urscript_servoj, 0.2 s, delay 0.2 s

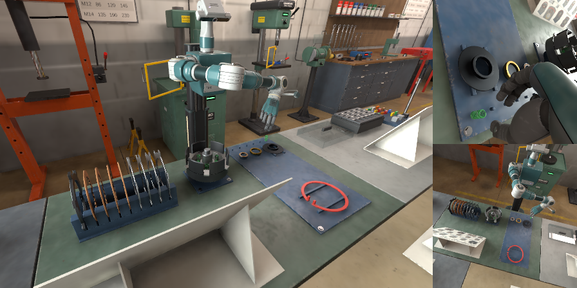R joints 93 -14 -101 88 -101 114 -39, 409 159 80, -12 -13 -98, 71 -71 0, 27, tips 15 25 124, 23 68 125, 7 68 125, -10 40 66, -21 39 59. Torso joints 695. Base. Camera 1120 -559 524, -75 44 -49, 50 87 2
servoj([1.6208, -0.2422, -1.7672, 1.5301, -1.7585, 1.9912, -0.6799])
rq_move(182)
set_thumb([0.015, 0.025, 0.124])
set_index([0.023, 0.068, 0.125])
set_middle([0.007, 0.068, 0.125])
set_ring([-0.010, 0.040, 0.066])
set_little([-0.021, 0.039, 0.059])
set_torso([0.695])
set_base([0.000, 0.000, 0.0000])

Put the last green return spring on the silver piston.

servoj([1.5966, -0.2456, -1.7968, 1.5233, -1.7770, 1.9668, -0.6730])
rq_move(181)
set_base([0.000, 0.000, 0.0003])
